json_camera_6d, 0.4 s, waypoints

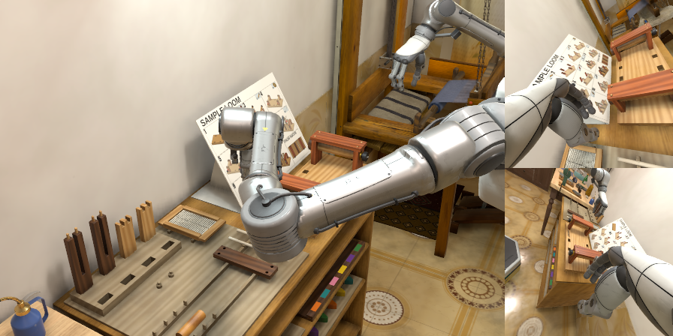R 485 -262 1758, 3 86 51, -88 26 -40, 43, tips 14 21 134, 25 80 136, 7 80 135, -11 43 71. L -16 14 1461, 0 84 55, -2 55 -84, 26, tips 15 -29 134, 26 -70 136, 7 -71 135, -11 -44 71. Base. Camera 1678, -2 -86 -51
{"right": {"position": [0.485, -0.262, 1.758], "rotation": [0.478, 0.436, -0.762, -0.878, 0.263, -0.400], "gripper": 0.043, "thumb": [0.014, 0.021, 0.134], "index": [0.025, 0.080, 0.136], "middle": [0.007, 0.080, 0.135], "ring": [-0.011, 0.043, 0.071]}, "left": {"position": [-0.016, 0.014, 1.461], "rotation": [1.000, 0.006, -0.015, -0.016, 0.547, -0.837], "gripper": 0.026, "thumb": [0.015, -0.029, 0.134], "index": [0.026, -0.070, 0.136], "middle": [0.007, -0.071, 0.135], "ring": [-0.011, -0.044, 0.071]}, "base": [0.000, 0.000, 0.000]}

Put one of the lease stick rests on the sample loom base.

{"right": {"position": [0.485, -0.262, 1.758], "rotation": [0.478, 0.436, -0.762, -0.878, 0.263, -0.400], "gripper": 0.043, "thumb": [0.014, 0.021, 0.134], "index": [0.025, 0.080, 0.136], "middle": [0.007, 0.080, 0.135], "ring": [-0.011, 0.043, 0.071]}, "left": {"position": [-0.128, 0.030, 1.432], "rotation": [0.905, -0.212, 0.369, 0.424, 0.521, -0.741], "gripper": 0.024, "thumb": [0.015, -0.031, 0.135], "index": [0.026, -0.070, 0.136], "middle": [0.007, -0.071, 0.135], "ring": [-0.011, -0.044, 0.072]}, "base": [0.000, 0.000, 0.000]}
